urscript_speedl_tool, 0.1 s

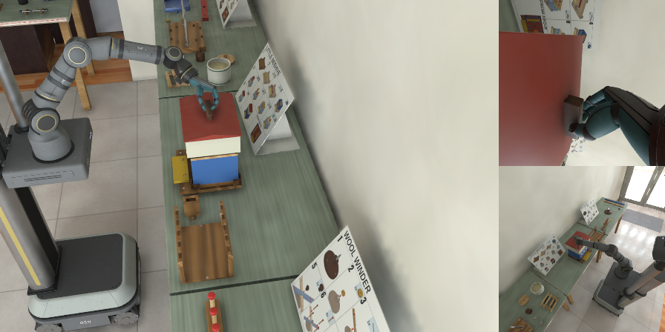R -145 1044 1403, 12 67 -74, 99 0 16, 13, tips 12 26 104, 18 51 105, 3 51 105. Base. Camera 1350, 0 69 73, 100 0 0

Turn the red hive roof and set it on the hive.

speedl(in_tool([0.034, -0.001, 0.030, 0.00, 0.00, 0.00]), a=5)
rq_move(254)
set_thumb([0.000, 0.000, 0.000])
set_index([0.000, 0.000, 0.000])
set_middle([0.000, 0.000, 0.000])
set_base([0.000, 0.000, 0.00])
